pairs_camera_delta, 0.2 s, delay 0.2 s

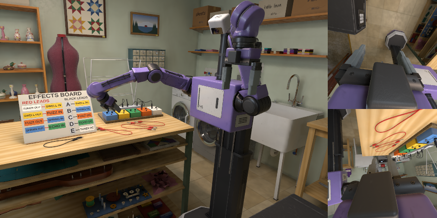R -292 3 1336, 39 51 77, -83 -17 54, 30. L 236 -66 689, -4 97 26, -51 -24 82, 94. Base. Camera 1413, 3 -96 -26

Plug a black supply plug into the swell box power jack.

R: position x=-4 y=+3 z=-2 rotation rx=+0.5 ry=+0.1 rz=-0.3 | L: position x=-5 y=+2 z=-2 rotation rx=+0.2 ry=+0.1 rz=-0.3 | base forward=+99 left=+0 turn_left=-0.1
